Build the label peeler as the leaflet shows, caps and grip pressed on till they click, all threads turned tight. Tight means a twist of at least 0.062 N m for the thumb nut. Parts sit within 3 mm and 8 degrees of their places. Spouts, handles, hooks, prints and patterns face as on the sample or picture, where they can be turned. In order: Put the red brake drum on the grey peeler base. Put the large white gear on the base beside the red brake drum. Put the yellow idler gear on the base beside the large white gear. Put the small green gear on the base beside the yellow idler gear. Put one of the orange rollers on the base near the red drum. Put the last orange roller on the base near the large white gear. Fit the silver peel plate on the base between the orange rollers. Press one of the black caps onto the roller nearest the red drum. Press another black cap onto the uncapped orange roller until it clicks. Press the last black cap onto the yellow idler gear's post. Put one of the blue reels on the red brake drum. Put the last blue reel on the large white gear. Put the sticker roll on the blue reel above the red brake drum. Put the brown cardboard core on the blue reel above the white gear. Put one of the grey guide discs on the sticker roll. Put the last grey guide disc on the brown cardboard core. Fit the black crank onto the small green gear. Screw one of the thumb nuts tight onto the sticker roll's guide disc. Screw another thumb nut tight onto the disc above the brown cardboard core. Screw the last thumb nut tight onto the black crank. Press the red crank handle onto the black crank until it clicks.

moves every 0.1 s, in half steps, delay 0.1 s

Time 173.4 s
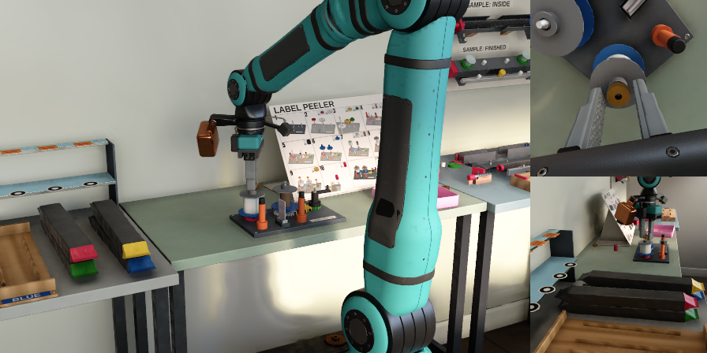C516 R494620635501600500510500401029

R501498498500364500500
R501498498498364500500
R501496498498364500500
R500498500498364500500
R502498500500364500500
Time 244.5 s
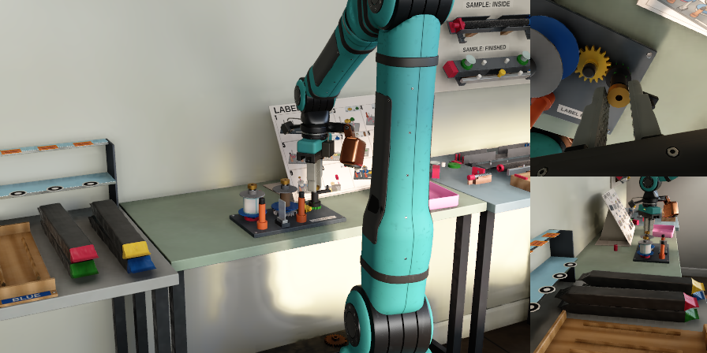C516 R532627653501600501548499588021

R497498497499572502500
R499498496500598502500
R499498496500584502500
R499498496500548502500
hold
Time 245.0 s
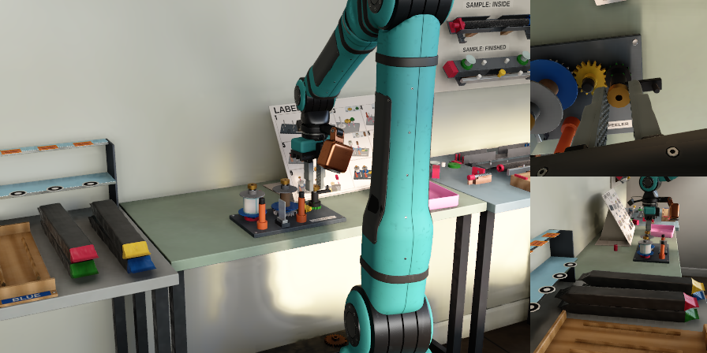C516 R532627653501600501587499550021

R497498497
hold
R500498498500500500500
hold
hold
hold
R500498498500500500500
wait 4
R500498498500500500510
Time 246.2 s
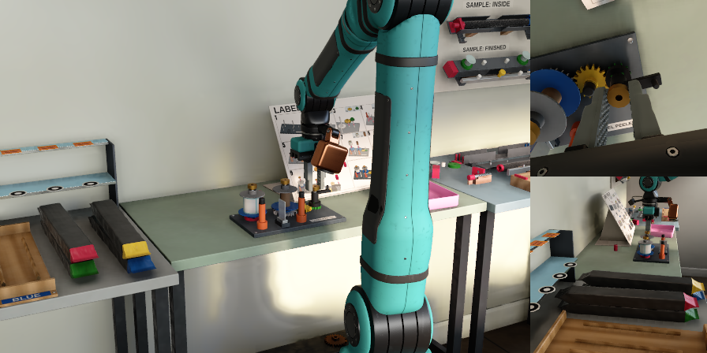C516 R532627653501600501590499543021

R500498498500500500509
hold
hold
R501498498500478502500
R500498498499444502500
R500498498498412500500
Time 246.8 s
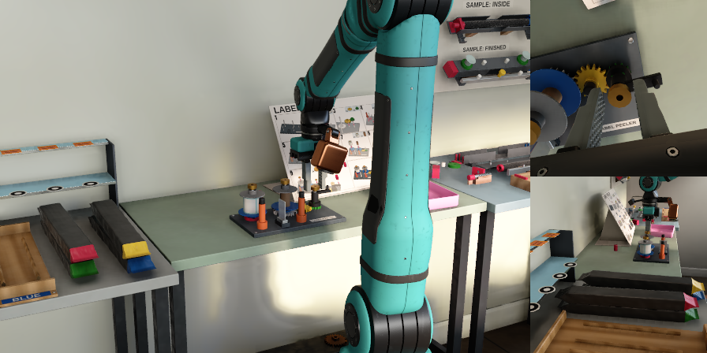C516 R532628653500600501587499548030

R498498499500390500500
R500498498500378500500
R500498498500372500500
R501498498500370500500
R500498498502370500500
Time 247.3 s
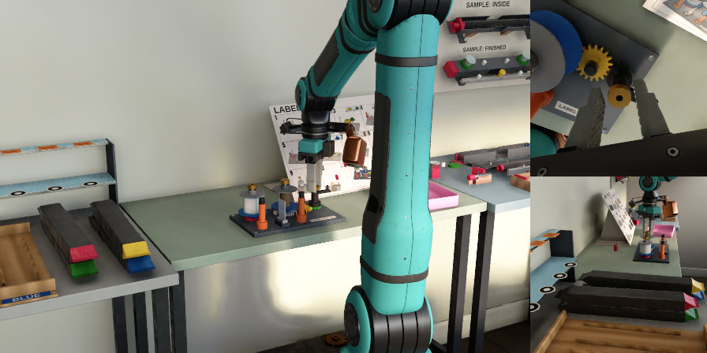C516 R532628653500600500520500598030

R501498498502370500500
R500498498502370500500
R500498500500370498500
R500498500500370500500
R501498498500370500500
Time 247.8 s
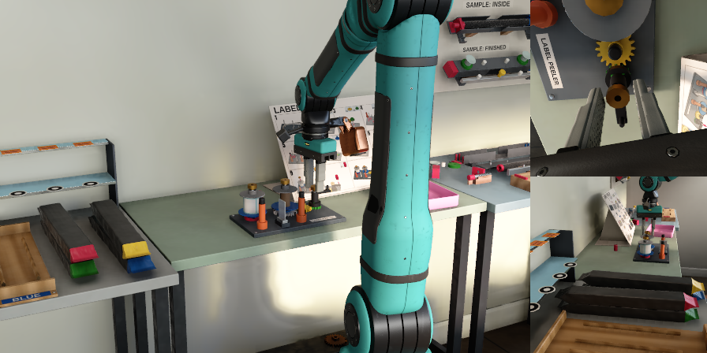C516 R532628653500600500428500570030

R501498498500370500500
R501498498500370500500
R500498500500370500500
R500498498500370500500
R500498498500370500500
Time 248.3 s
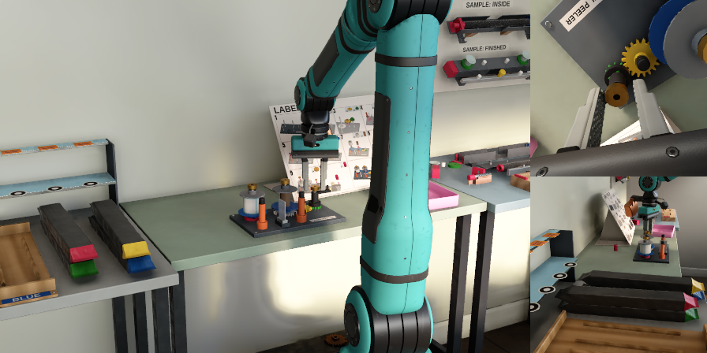C516 R532628653501600500402500478030

R501498498500370500500
R502498500500370502500
R502498500500370502500
R500498498500370500500
R500498498500370500500
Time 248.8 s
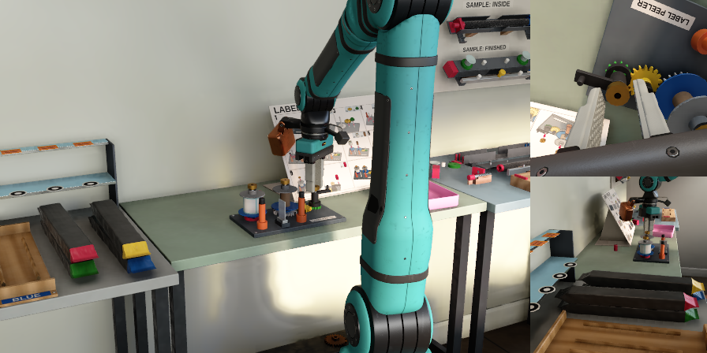C516 R532628653500600501466500406030

R500498498500370500500
R502496500500370500500
R502498500500370498500
R500498498500378498500
R500498498498414499500
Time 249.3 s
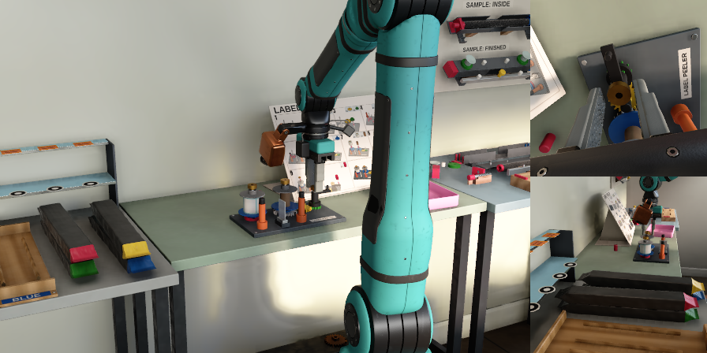C516 R532627653500600501552501415030

R500498498498456500500
hold
hold
hold
R502498500500502500485
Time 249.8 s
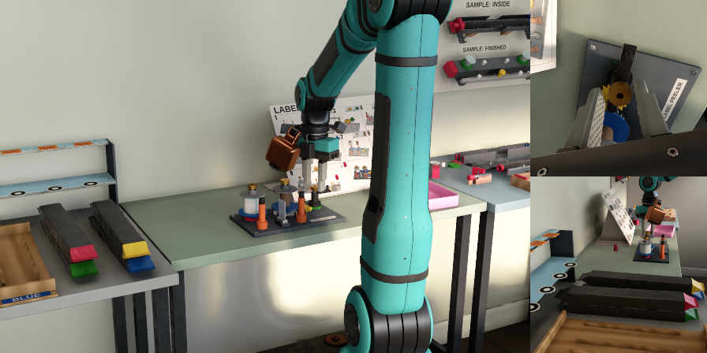C516 R532628653500600500580500440030

R504498499500508500500
R504498499502544500500
R500498500502586500500
R500498500502618500500
R500498500500630502492
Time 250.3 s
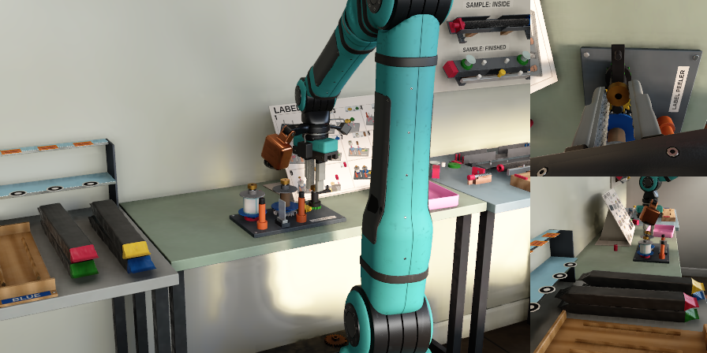C516 R532628653500600500558500418021

R500498500502632501500
R502498500502630500500
R502498500502630500500
R502496500502630500500
R501496498502630500500
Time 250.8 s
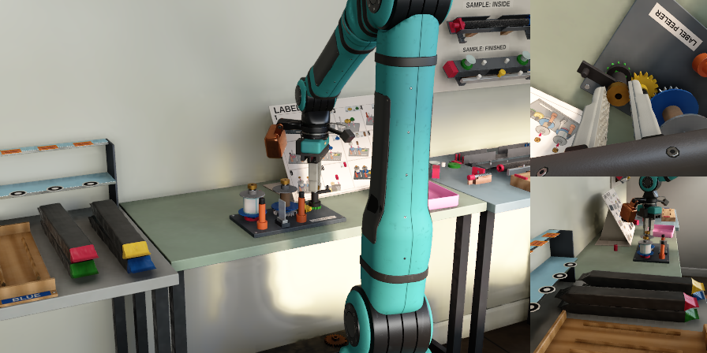C516 R532628653500600500453500412021

R501496498502630500500
R501496498502630500500
R501496498502630500500
R500496498500630500500
R500496498500630500500
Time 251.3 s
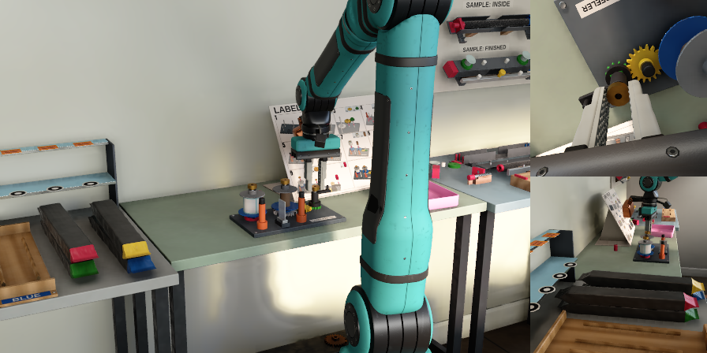C516 R532628653500600500400500491021

R500496498500630500500
R500496498500630500500
R500496498500630500500
R500496498500630500500
R500496498500630500500
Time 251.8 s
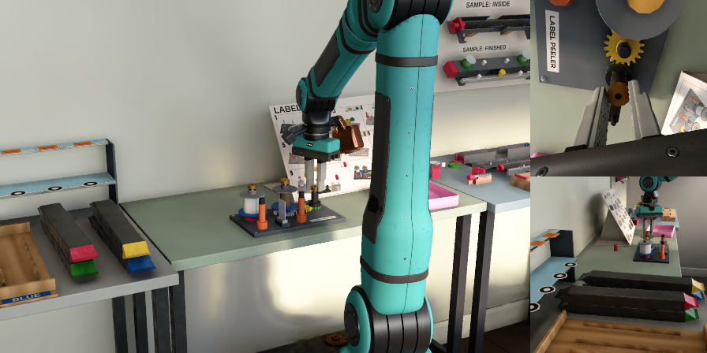C516 R533628653500600500439500579021

R500496498500630500500
R498496499500630500500
R498496499500630500500
R498496499500630502500
R498496499500630502500
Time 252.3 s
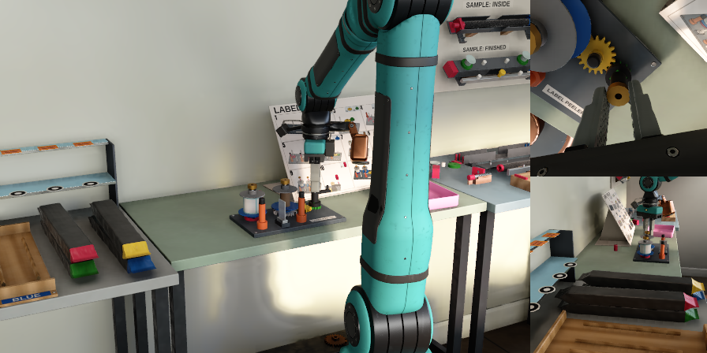C516 R533628653501600500533500594021

R498496500500630502500
R498496500500624500500
R498496500500586502500
R498496500502544501500
hold
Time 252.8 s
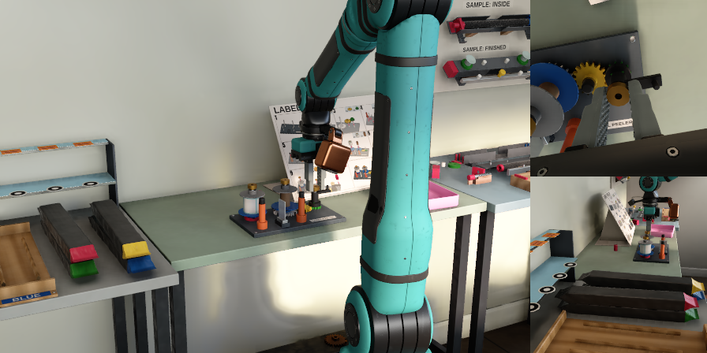C516 R533628653500600500589500546021

hold
hold
R500498498500500500500
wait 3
R500498498500500500510
R500498498500500500509
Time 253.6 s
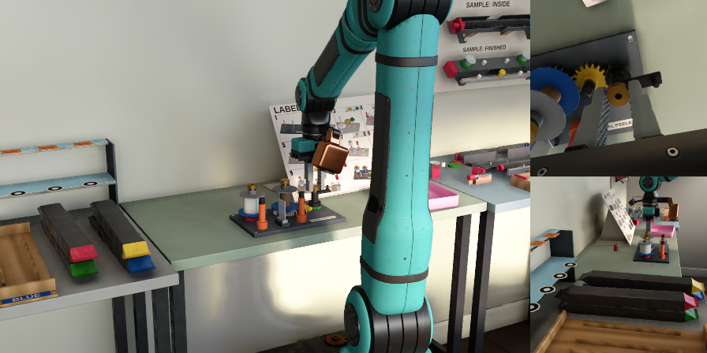C516 R533628653500600500590500543031

R500498500500496500500
R500498500500464500500
R500496500500426500500
R500496500500392500500
R500496500500378500500
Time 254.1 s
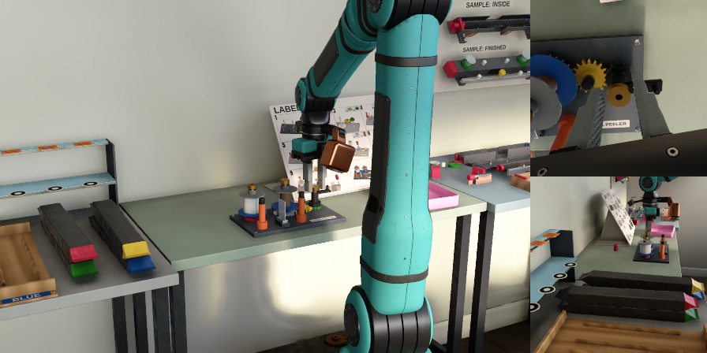C516 R532628653500600500570500572030

R500498498500372500500
R500498498500370500500
R500498498500370500500
R501498498500370500500
R501498498500370500500
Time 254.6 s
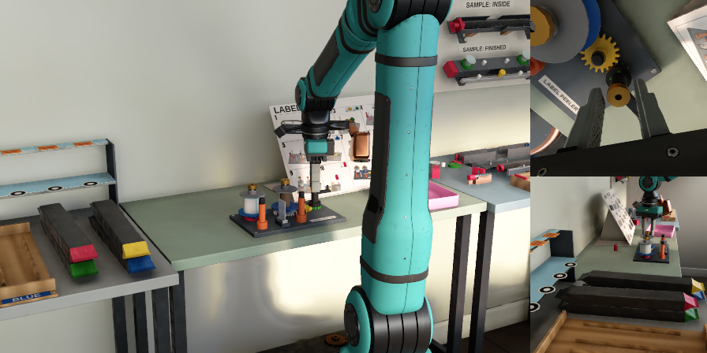C516 R532628653500600500478500598030

R501498498500370500500
R500498500502370500500
R500498500502370500500
R500498498500370500500
R501498498500370500500
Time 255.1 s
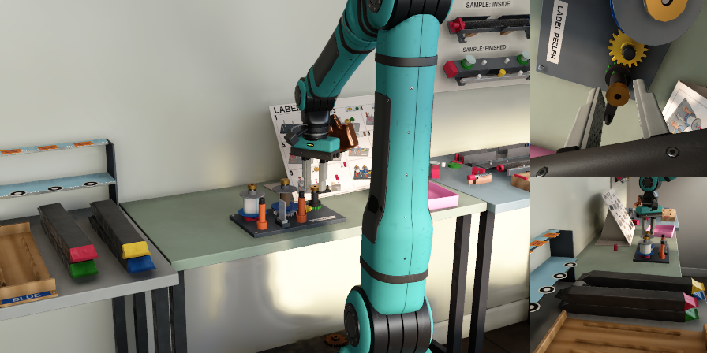C516 R532628653501600500406500535030

R501498498500370500500
R501498498500370500500
R500496498500370500500
R500498500500370500500
R500498500500372500500
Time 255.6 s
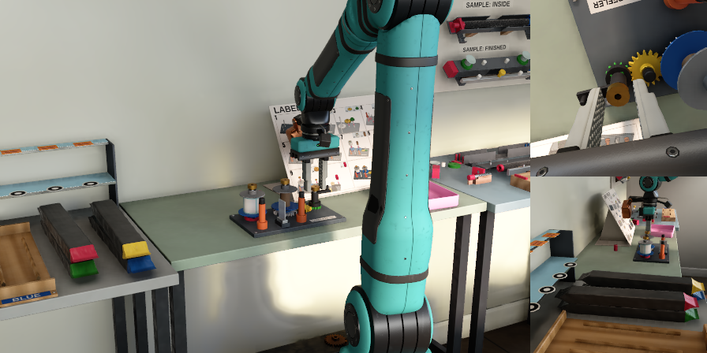C516 R532627653501600500420501440030

R502498500500372500500
R501498498498370500500
R501498498498370500500
R500498498498370500500
R500498500500370500500
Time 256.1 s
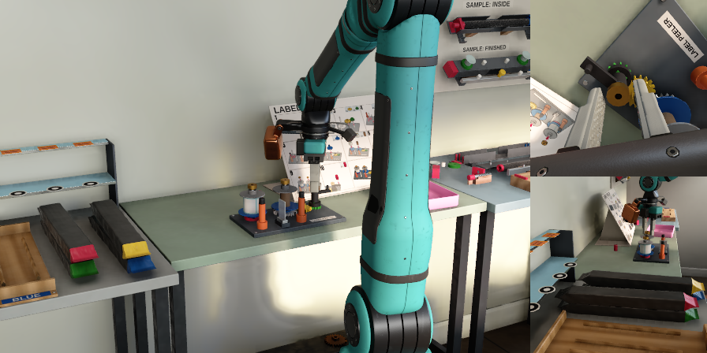C516 R532628653500600500506500400030

R500498500500370500500
R500498500500370500500
R500498498500398500500
R500498498500440500500
hold
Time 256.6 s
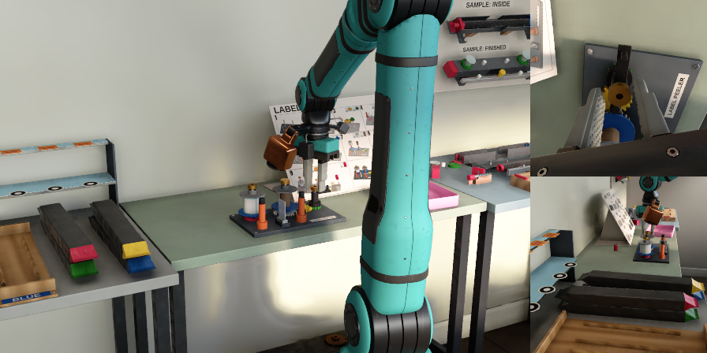C516 R532628653500600501577500436030

hold
hold
R501498498500502500485
hold
hold
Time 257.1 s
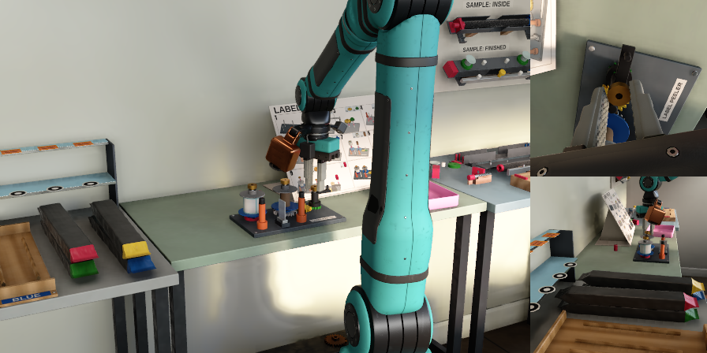C516 R532628653500600501580500439021

hold
R500498500500510500500
R500498500500548500492
R500498500500590500500
R500498500500620500500
R500498500500628500500
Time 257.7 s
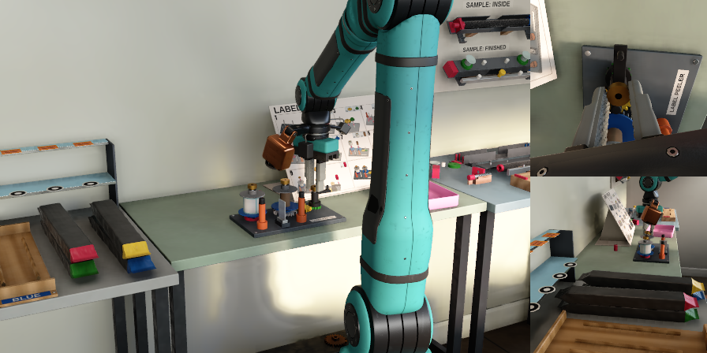C516 R532628653500600500563500422021

R500498500500630500500
R502498500502632500500
R502498500502632500500
R502498500502632500500
R502498500502630500500
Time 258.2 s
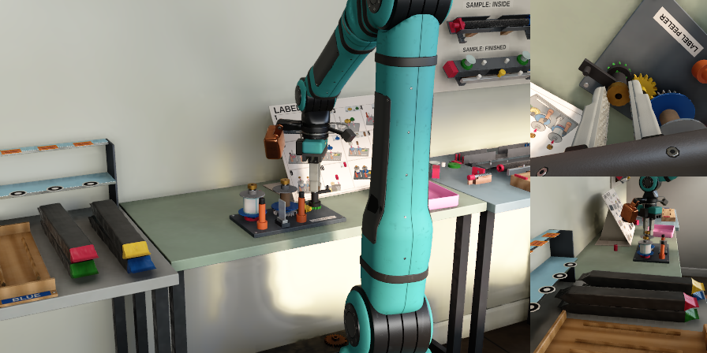C516 R532628653500600500460500408021

R500498500502630500500
R500498498502630500500
R500498498502630500500
R500498498502630500500
R500498498502630500500
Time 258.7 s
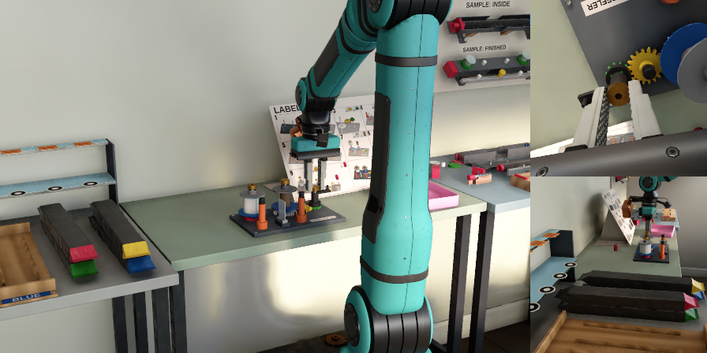C516 R532628653500600500401500484021

R500498498500630500500
R500498498500628500500
R500498498500628500500
R500498498500630500500
R500496498500630500500
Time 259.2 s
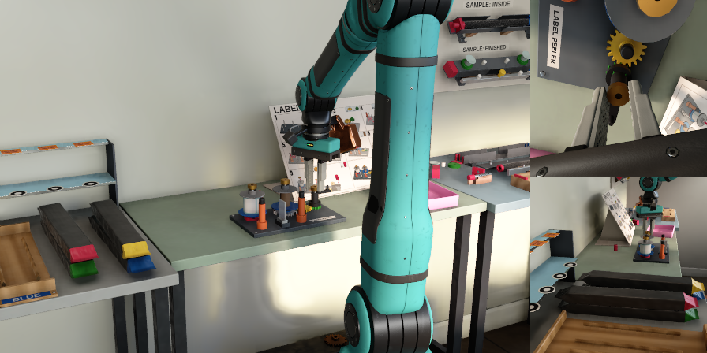C516 R533628653500600500432500574021

R500496498500630500500
R500496498500630500500
R500496500500630500500
R500496500500630500500
R500496500502630500500
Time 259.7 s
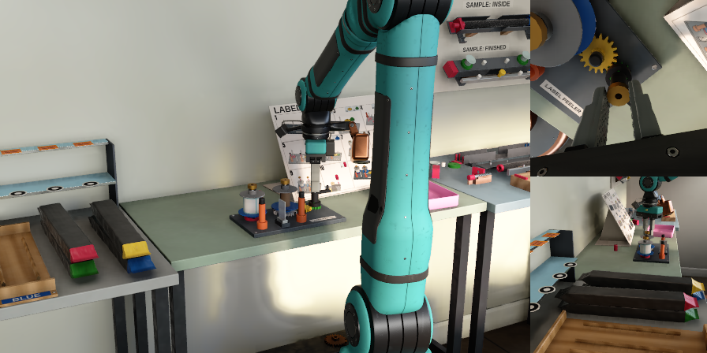C516 R533628653500600500525500597021

R500496500502630500500
R500496500502620501500
R500496500500582502500
hold
hold
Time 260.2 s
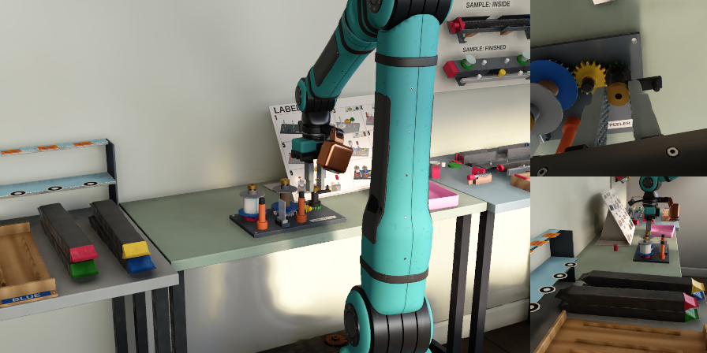C516 R533628653500600500589500545021

hold
R500496500500500500510
R500496500500500500509
hold
R500498498500470500500
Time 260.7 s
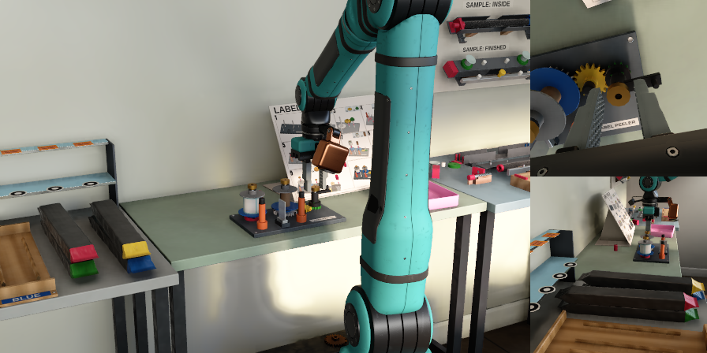C516 R532628653500600500590500543030

R500498498500428500500
R500498498500390500500
R501498498500374500500
R501498498500370500500
R501498498500370500500
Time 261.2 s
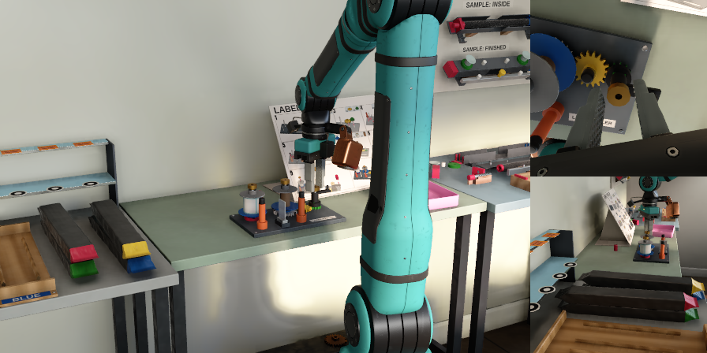C516 R532628653500600500546500589030

R500498498500370500500
R500498500502370500500
R500498500502368500500
R500498498500368500500
R500498498500370500500
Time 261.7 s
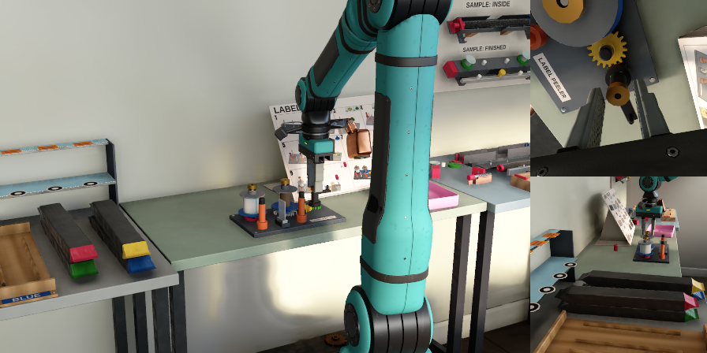C516 R532628653500600500450500587030

R500498498500370500500
R501498498500370500500
R501498498500370500500
R502498500500370500500
R502498500500370500500
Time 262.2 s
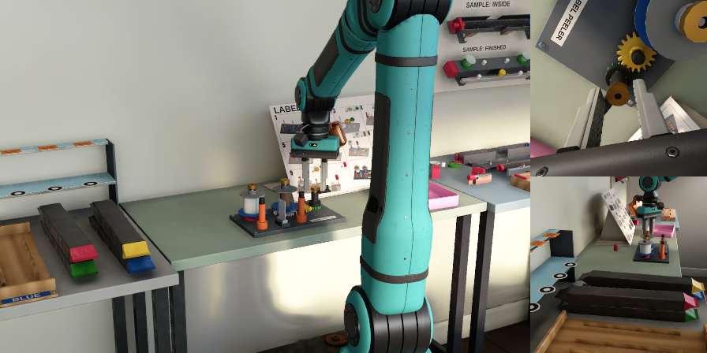C516 R532628653501600500400501505030

R500498500500370500500
R500498498500370500500
R500498498500370502500
R501498498500370500500
R501498498500370500500
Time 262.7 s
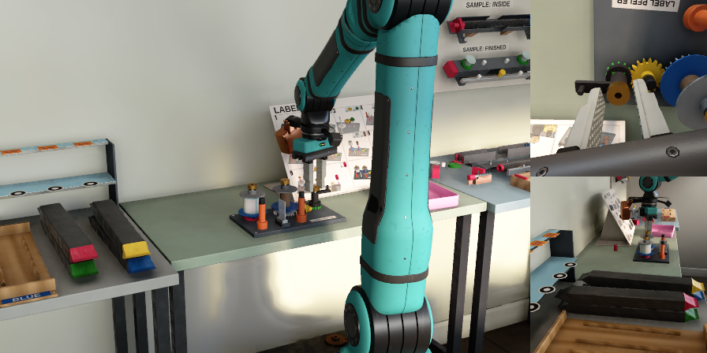C516 R532628653500600500442501419030

R500498498500368500500
R500498500498368500500
R502498500498370500500
R502498500500370500500
R500498498500370500500
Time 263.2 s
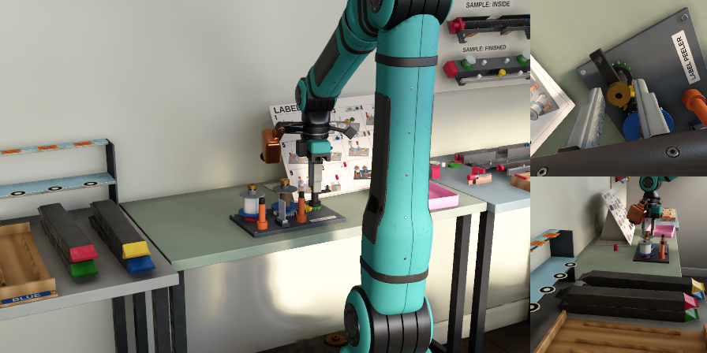C516 R533628653500600500537500407030

R500498498500370500500
R500498498500370498500
R500498500500398498500
R500498498500440498500
hold
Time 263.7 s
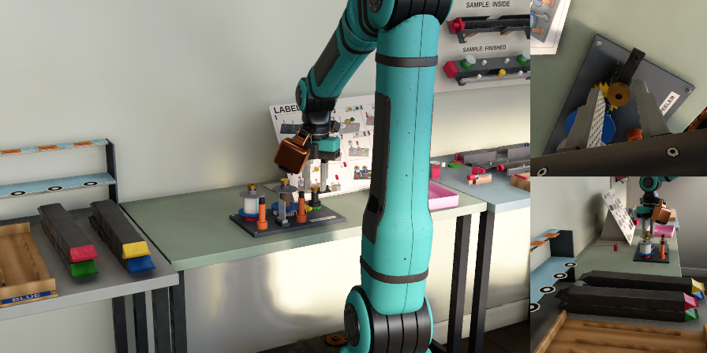C516 R532628653500600501595500468030

R501498498500496500500
hold
hold
R500498500500500500485
hold
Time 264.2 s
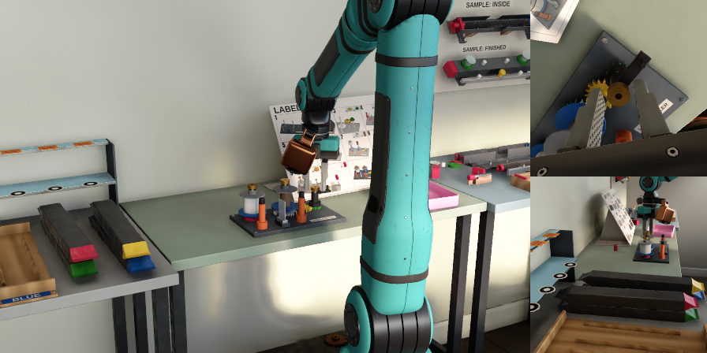C516 R533628653500600500597500477030

hold
hold
R500500498500502500500
R500500498500530500492
R500500498500574500500
R500500498500612502500
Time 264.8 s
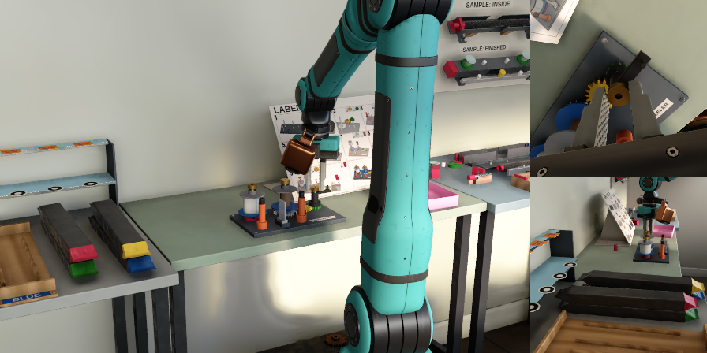C516 R533628653500600500595500469021

R500500498500632502500
R500498500500636502500
R500498500500636500500
R500498500502636500500
R500498500502636500500
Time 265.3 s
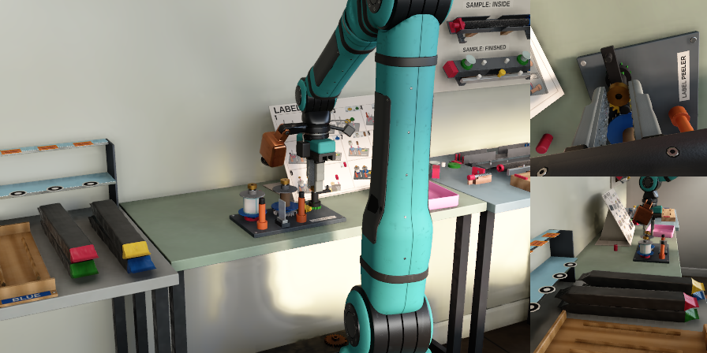C516 R533628653500600500526500403021

R500498500502636501500
R500498500502634501500
R500498500502634501500
R500498500502636500500
R500498500502636500500
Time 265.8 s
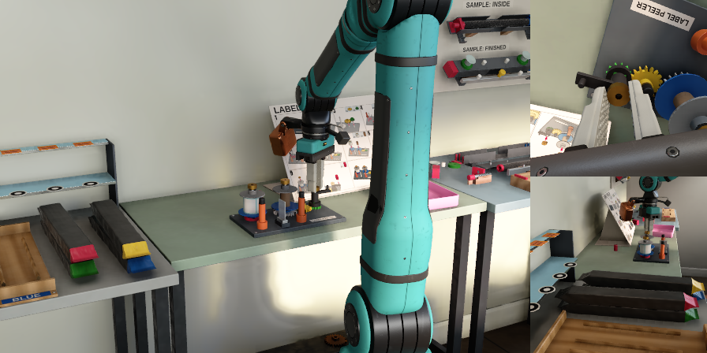C516 R533628653500600500430500428021

R500498500502636500500
R500498500502636500500
R500498500502636500500
R500498500502636500500
R500498500502634500500
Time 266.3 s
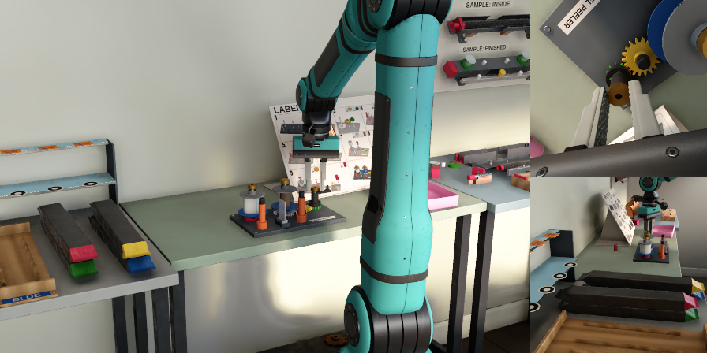C516 R532628653500600500403500524021

R500498500500634500500
R500498500500636500500
R500498500500636500500
R500498500500636500500
R500498500500620500500
